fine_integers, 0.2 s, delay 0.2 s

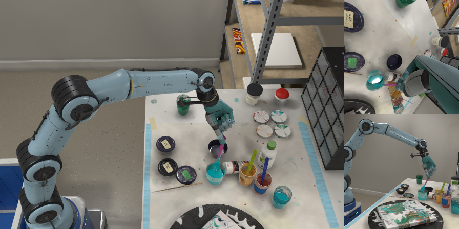R 903 202 915, 30 -74 -60, 31 67 -67, 0, tips 18 48 148, 19 63 149, 8 53 75, -12 51 66, -26 50 61. Camera 694 -572 2026, 2 63 -78, 100 -2 0
90272,20160,91520,2288,24810,-11069,0,1829,4779,14793,1950,6334,14926,751,5348,7465,-1189,5107,6646,-2642,5016,6068

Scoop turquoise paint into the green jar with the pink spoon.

89822,18515,86167,2550,25020,-9980,39,1978,5482,14588,2018,5677,14717,749,5347,7453,-1201,5125,6622,-2576,4974,6088
